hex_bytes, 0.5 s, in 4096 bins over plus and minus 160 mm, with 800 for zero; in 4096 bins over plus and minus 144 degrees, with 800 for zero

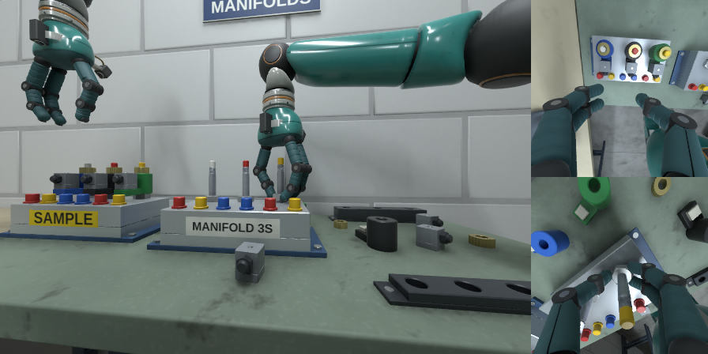R 26 28 322, 1 100 -4, 76 -3 -65, 21, tips 0 -19 145, 12 19 146, -12 20 146. L -357 -113 318, 1 100 1, 99 -1 -10, 44, tips 0 32 146, 12 -30 147, -12 -30 147. Base. Head 6 0. Camera 104, 0 0 100, 100 0 0

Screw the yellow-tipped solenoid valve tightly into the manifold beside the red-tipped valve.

82380F80780B7E9A84F458008107FF8007E17F68007E57FD800800800800800800A4F800800800800800800800800800800800800800800
